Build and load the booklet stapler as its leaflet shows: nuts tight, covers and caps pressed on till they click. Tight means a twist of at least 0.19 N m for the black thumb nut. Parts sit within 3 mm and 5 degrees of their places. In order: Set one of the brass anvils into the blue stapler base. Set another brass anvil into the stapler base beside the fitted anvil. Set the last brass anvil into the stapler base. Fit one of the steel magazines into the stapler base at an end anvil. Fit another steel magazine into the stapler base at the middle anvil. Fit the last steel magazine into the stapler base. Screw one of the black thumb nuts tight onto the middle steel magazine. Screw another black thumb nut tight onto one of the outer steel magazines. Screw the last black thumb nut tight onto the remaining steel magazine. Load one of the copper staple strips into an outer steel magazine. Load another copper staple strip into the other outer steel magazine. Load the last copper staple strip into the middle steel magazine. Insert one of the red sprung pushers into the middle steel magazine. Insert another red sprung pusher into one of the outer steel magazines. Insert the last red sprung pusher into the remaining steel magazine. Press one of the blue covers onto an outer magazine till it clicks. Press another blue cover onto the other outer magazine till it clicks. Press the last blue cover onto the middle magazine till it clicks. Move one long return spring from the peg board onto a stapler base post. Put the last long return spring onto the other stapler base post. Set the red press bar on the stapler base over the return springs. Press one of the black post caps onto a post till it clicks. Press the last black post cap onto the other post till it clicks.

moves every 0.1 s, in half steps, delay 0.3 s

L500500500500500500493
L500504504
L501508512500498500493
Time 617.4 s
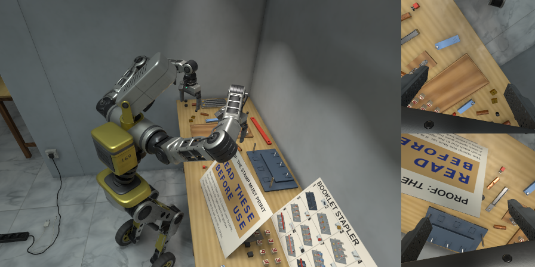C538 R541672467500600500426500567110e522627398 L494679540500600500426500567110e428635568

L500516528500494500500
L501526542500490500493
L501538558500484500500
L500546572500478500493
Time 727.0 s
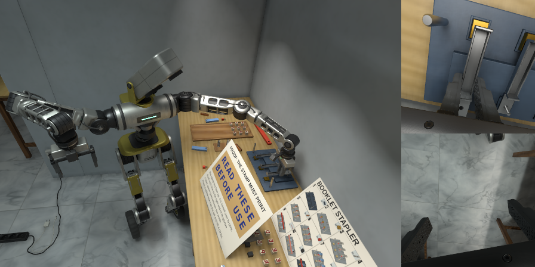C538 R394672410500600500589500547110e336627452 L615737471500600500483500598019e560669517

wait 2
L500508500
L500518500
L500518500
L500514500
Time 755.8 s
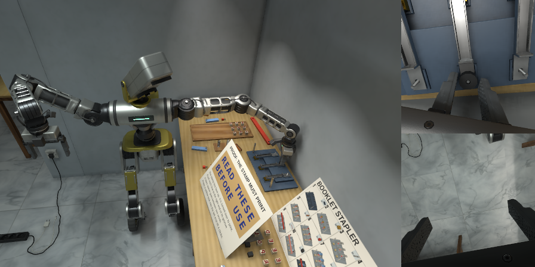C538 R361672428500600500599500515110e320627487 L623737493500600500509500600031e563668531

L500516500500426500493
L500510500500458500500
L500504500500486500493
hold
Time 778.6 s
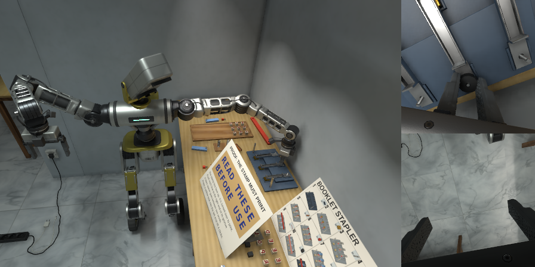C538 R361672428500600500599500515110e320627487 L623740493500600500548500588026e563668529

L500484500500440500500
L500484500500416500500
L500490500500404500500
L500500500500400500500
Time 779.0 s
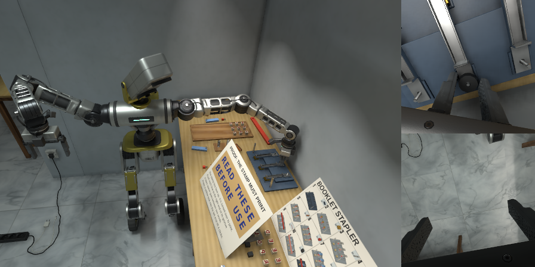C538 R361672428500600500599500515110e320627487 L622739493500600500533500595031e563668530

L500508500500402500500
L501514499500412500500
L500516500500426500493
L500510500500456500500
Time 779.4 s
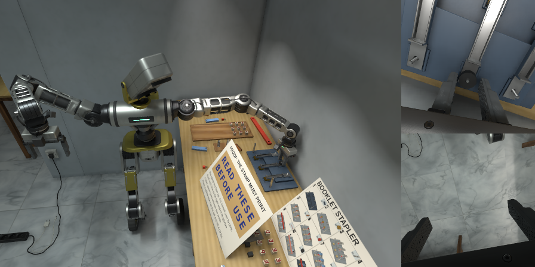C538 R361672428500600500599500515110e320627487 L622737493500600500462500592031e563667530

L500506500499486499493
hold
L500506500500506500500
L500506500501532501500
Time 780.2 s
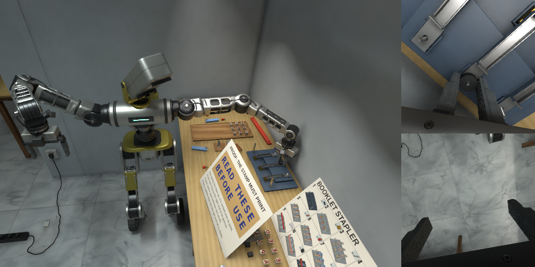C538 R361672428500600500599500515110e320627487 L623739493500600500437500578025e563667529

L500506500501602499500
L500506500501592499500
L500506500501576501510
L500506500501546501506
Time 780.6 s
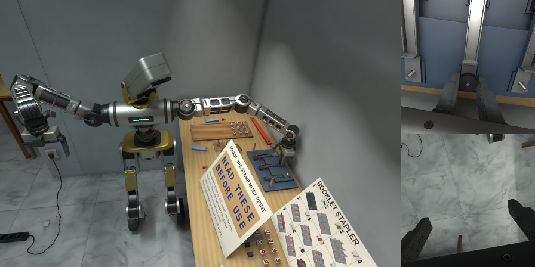C538 R361672428500600500599500515110e320627487 L623739493500600500503500600025e563667529

L500502500500512500500
L499490501500474500500
L500484500500440500500
L500486500500418500500
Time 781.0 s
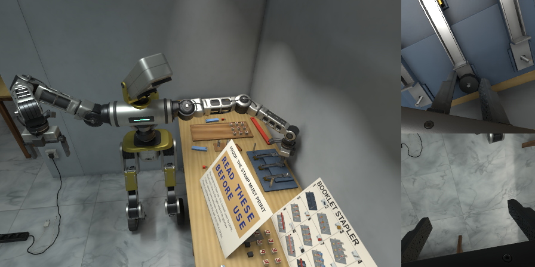C538 R361672428500600500599500515110e320627487 L623740492500600500546500589031e563667529

L500490500500406500500
L500498500500400500500
L501506499500400500500
L501514499500410500500
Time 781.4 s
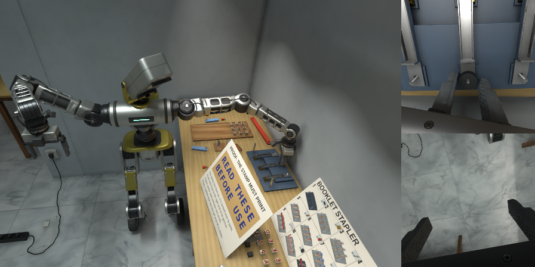C538 R361672428500600500599500515110e320627487 L622737493500600500499500600031e563667530

L500516500500428500493
L499510501500458500500
L500504500
L500502500500498500493
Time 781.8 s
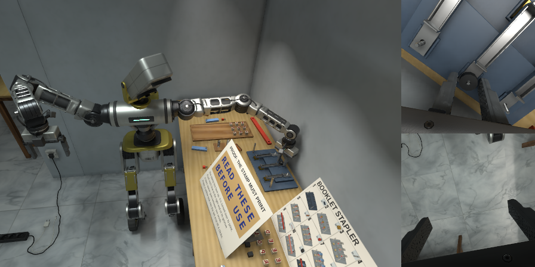C538 R361672428500600500599500515110e320627487 L623739492500600500435500576031e563667529

hold
hold
L500502500500506500500
L500502500500532500500
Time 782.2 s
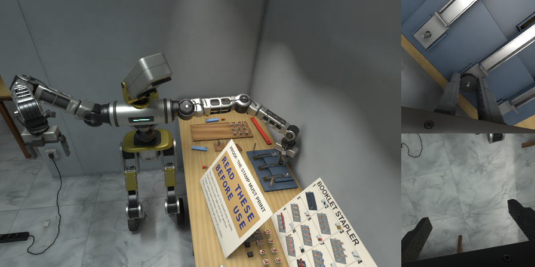C538 R361672428500600500599500515110e320627487 L623740493500600500426500567023e563667529

L500502500500560500500
L500502500500582500500
L500502500500596500500
L500502500500600500500
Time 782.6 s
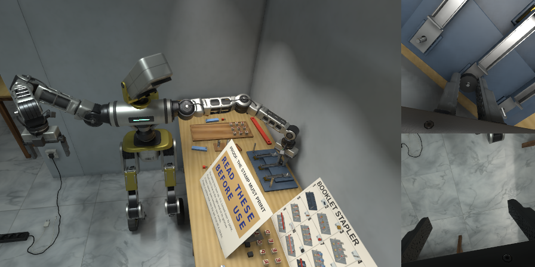C538 R361672428500600500599500515110e320627487 L623740493500600500438500578023e563667529

L500502500500598500500e502506504
L500502500500590500500
L500502500500574500510
L500502500500542500508
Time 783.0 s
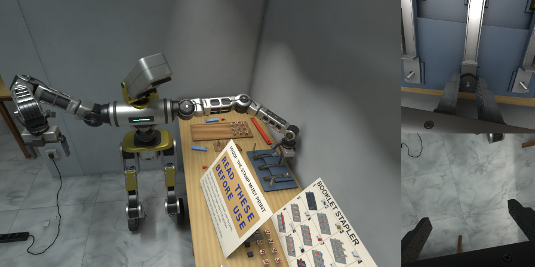C538 R361672428500600500599500515110e320627487 L623740493500600500505500600023e563667529

L500502500500514500500
hold
hold
hold
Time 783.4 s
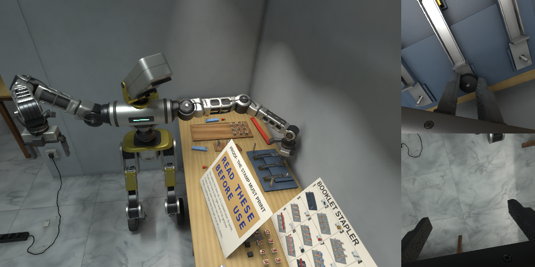C538 R361672428500600500599500515110e320627487 L623740493500600500547500588023e563668529

L500498500500494500500
L500490500500468500500
L500484500500440500500
L500486500500418500500
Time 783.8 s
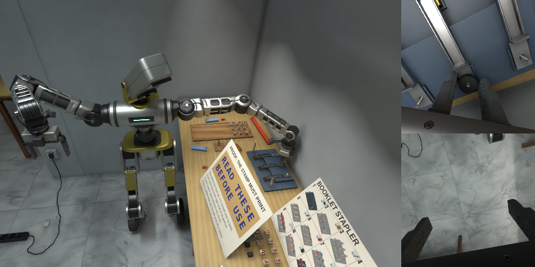C538 R361672428500600500599500515110e320627487 L623740493500600500547500588031e563668529

L500490500500404500500
L500500500500400500500
L500508500500402500500
L500514500500412500500
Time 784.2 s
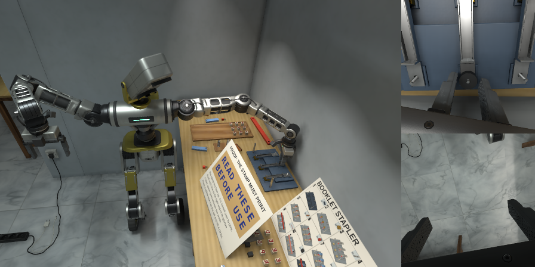C538 R361672428500600500599500515110e320627487 L622737493500600500499500600031e563667530

L500516500500426500493
L500510500500456500500
L500504500500486500493
hold
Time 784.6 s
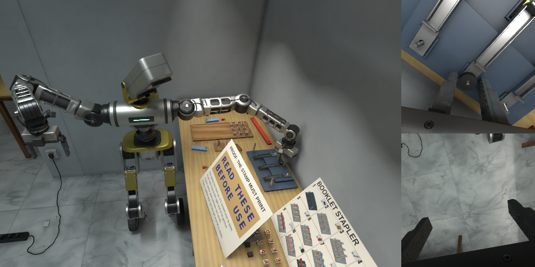C538 R361672428500600500599500515110e320627487 L622739493500600500435500576031e563667529

L500502500500506500500
L500502500500532500500
L500502500500562500500
L500502500500584500500
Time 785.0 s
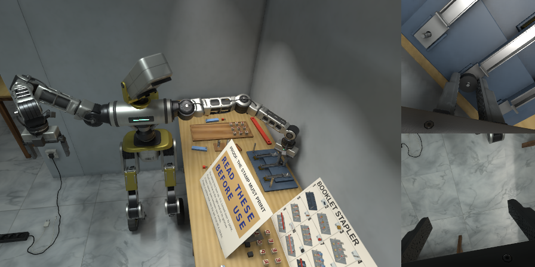C538 R361672428500600500599500515110e320627487 L622740492500600500426500567025e563667529

L500504500500598500500
L500504500500602500500
L500504500500600500500
L500504500500590500500
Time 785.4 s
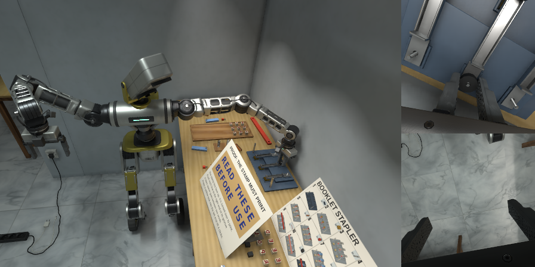C538 R361672428500600500599500515110e320627487 L622740493500600500466500594025e563667529

L500502500500576500500
L500502500500546500500
hold
hold
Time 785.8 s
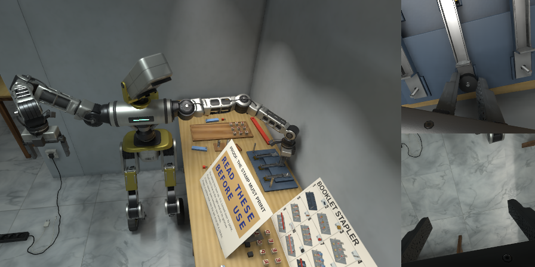C538 R361672428500600500599500515110e320627487 L622740493500600500535500594025e563667529

hold
L500502500500502500510
L500502500500502500506
hold
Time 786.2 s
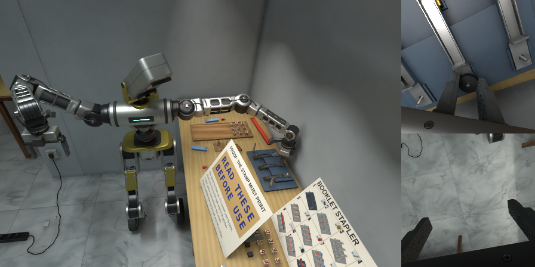C538 R361672428500600500599500515110e320627487 L622740493500600500547500588025e563667529

hold
L500496500500482500500
L500488500500454500500
L500484500500428500500
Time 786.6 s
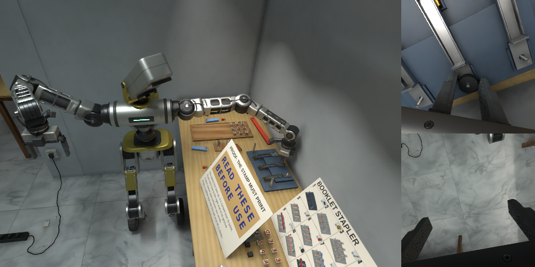C538 R361672428500600500599500515110e320627487 L622740493500600500548500588031e563667529

L500488500500410500500
L500496500500402500500e500504506
L500504500500400500500
L501510499500406500500
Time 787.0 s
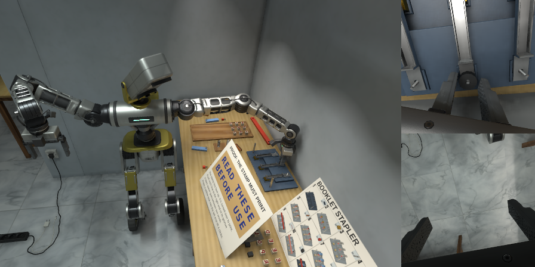C538 R361672428500600500599500515110e320627487 L622738493500600500509500600031e563667530

L500516500500416500500
L500514500500440500493
L500506500500474500500
L500500500500494500493
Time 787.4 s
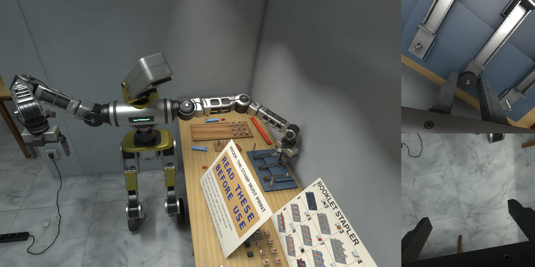C538 R361672428500600500599500515110e320627487 L623739493500600500440500580031e563667530

hold
L500500500500518500500
L500500500500548500500
L500500500500572500500
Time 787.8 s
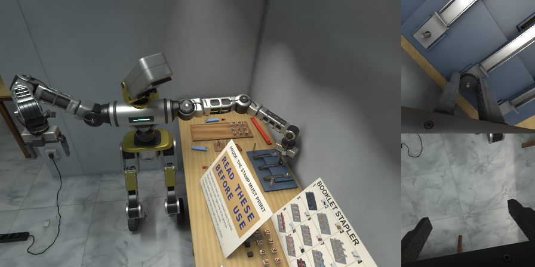C538 R361672428500600500599500515110e320627487 L623740493500600500426500567025e563668529

L500500500500590500500
L500500500500598500500
L500500500500600500500
L500500500500594500500
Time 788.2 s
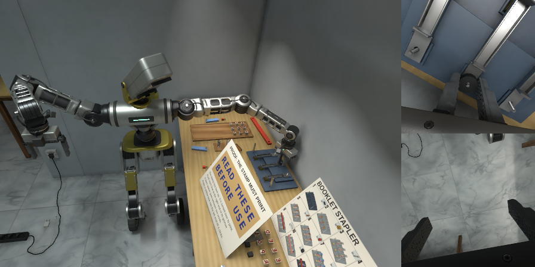C538 R361672428500600500599500515110e320627487 L623740493500600500459500591025e563668529

L500500500500584500500
L500500500500558500510
L500500500500526500506
hold
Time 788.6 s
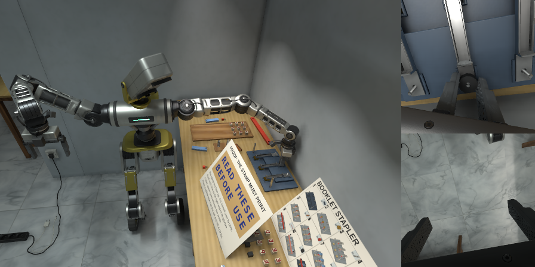C538 R361672428500600500599500515110e320627487 L623740493500600500530500595025e563667529

hold
L500496500500484500500
L500488500500454500500
L500484500500426500500
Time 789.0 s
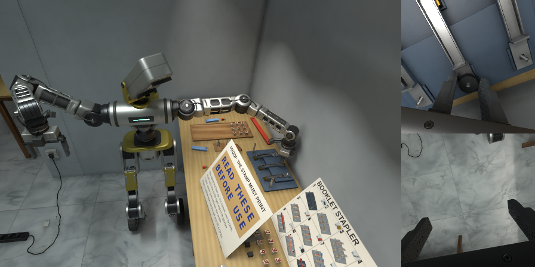C538 R361672428500600500599500515110e320627487 L623740493500600500547500588031e563667529

L500488500500410500500
L500496500500402500500
L500504500500400500500
L500510500500406500500
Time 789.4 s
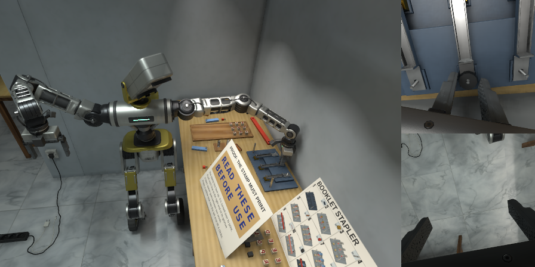C538 R361672428500600500599500515110e320627487 L623738493500600500508500600031e563667530

L500516500500416500500
L500514500500442500493
L500506500500474500500
L500502500500494500493
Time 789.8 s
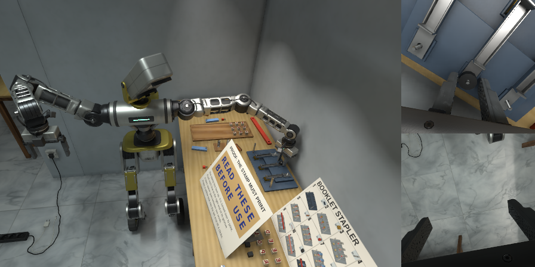C538 R361672428500600500599500515110e320627487 L622739493500600500440500580031e563667529

hold
L500502500500518500500
L500502500500546500500
L500502500500572500500
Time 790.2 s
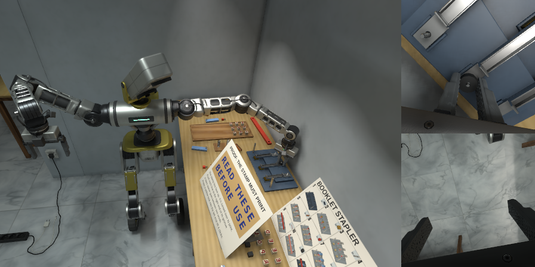C538 R361672428500600500599500515110e320627487 L623740493500600500426500567023e563667529

L500502500500590500500
L500502500500600500500
L500502500500602500500
L500502500500596500500
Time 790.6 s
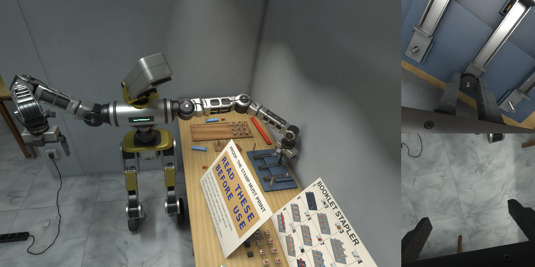C538 R361672428500600500599500515110e320627487 L623740493500600500458500591023e563667529

L500502500500584500500e502506504
L500502500500558500510
L500502500500526500508
hold
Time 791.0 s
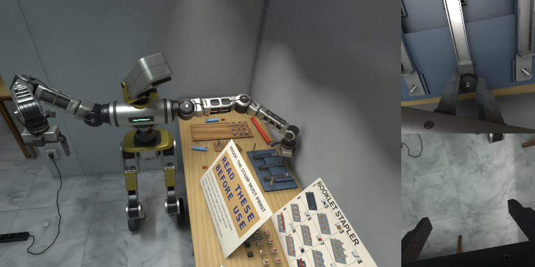C538 R361672428500600500599500515110e320627487 L623740493500600500530500595023e563667529

hold
L500494500500484500500
L500488500500454500500
L500484500500426500500
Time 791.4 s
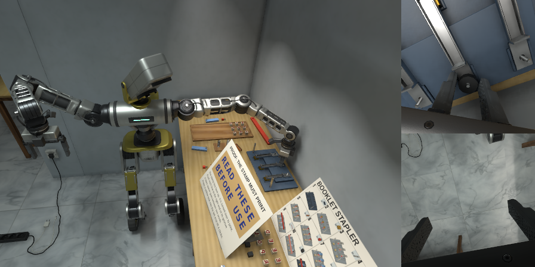C538 R361672428500600500599500515110e320627487 L622740493500600500547500588031e563668529

L500486500499410499500
L500494500500402500500
L500504500500400500500
L501512499500406500500
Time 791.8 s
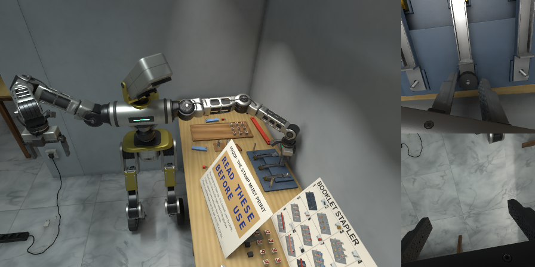C538 R361672428500600500599500515110e320627487 L622738493500600500508500600031e563667530

L500516500500416500500
L500514500500442500493
L500506500500474500500
L500500500500494500493
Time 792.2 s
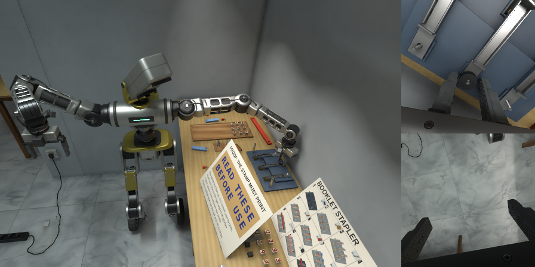C538 R361672428500600500599500515110e320627487 L623739493500600500440500580031e563667530

hold
L500500500500518500493
L500500500500546500504
L500500500500572500500
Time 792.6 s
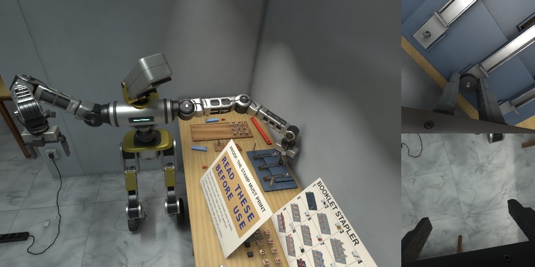C538 R361672428500600500599500515110e320627487 L623740493500600500426500567025e563667529

L500500500500590500500
L500500500500598500500
L500500500500600500500
L500500500500594500500
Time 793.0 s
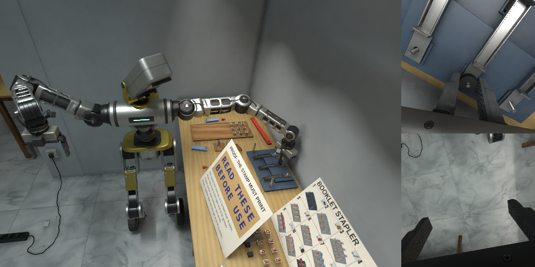C538 R361672428500600500599500515110e320627487 L623740493500600500459500591025e563667529

L500500500500584500500
L500500500500560500500
L500500500500526500500
L500500500500506500500
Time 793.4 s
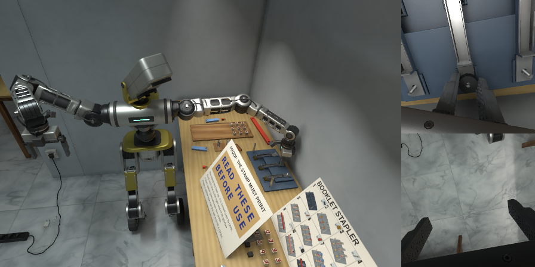C538 R361672428500600500599500515110e320627487 L623740493500600500530500596025e563667529

hold
hold
L500500500500500500510
L500500500500500500506
hold
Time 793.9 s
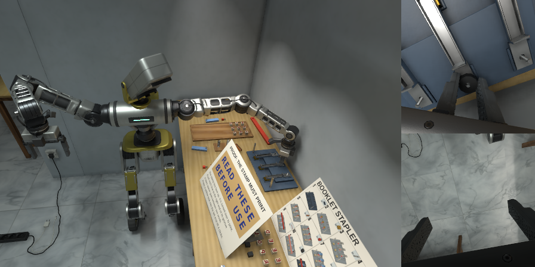C538 R361672428500600500599500515110e320627487 L623740493500600500547500588025e563667529

hold
L500496500500482500500
L500488500500454500500
L500484500500428500500
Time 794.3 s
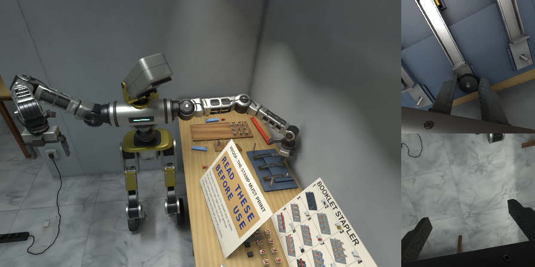C538 R361672428500600500599500515110e320627487 L623740493500600500548500588031e563667529

L500488500500410500500
L500496500500402500500
L500504500500400500500
L500510500500406500500
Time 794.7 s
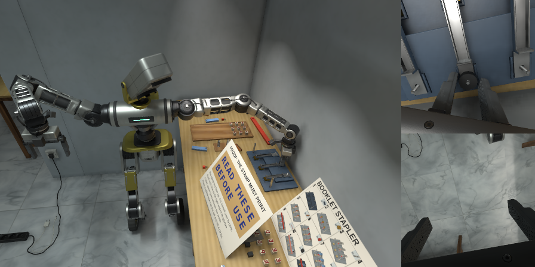C538 R361672428500600500599500515110e320627487 L623738493500600500517500598031e563667530

L500514500500416500500
L500514500500440500493
L500508500499474499500
hold
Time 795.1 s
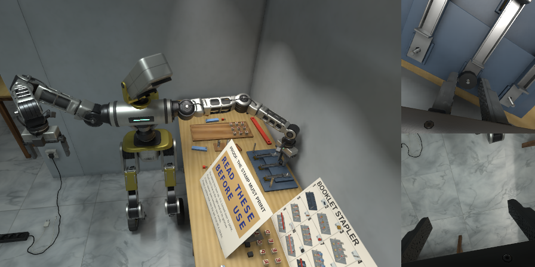C538 R361672428500600500599500515110e320627487 L623738493500600500447500585031e563667529

L500498500500500500500
hold
hold
L500500500500500500493
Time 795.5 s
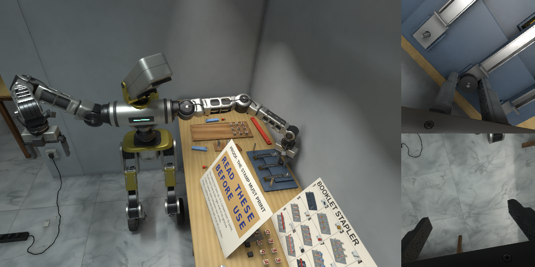C538 R361672428500600500599500515110e320627487 L623740493501600500426501567031e563667529

hold
L500500500500518500500
Re499500501 L500500500500546500500e500508503
L500500500500572500500
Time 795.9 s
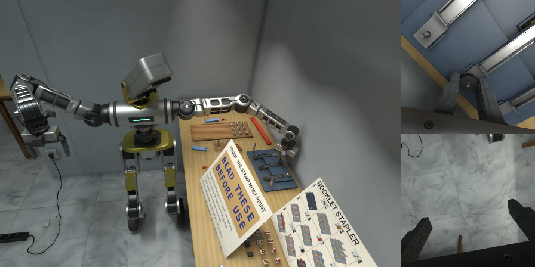C538 R361672428500600500599500515110e320627487 L623740493500600500426500567025e563667529

L500500500500590500500
L500500500500598500500
L500500500500600500500
L500500500500594500500
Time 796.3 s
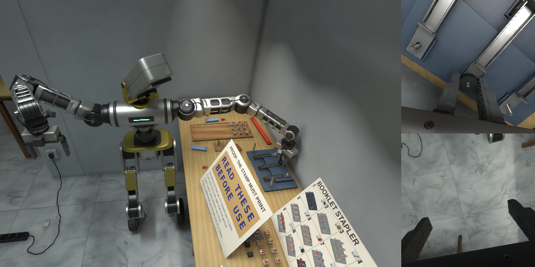C538 R361672428500600500599500515110e320627487 L623740493500600500451500587025e563668529

L500500500500584500500
L500500500500560500510
L500500500500526500506
hold
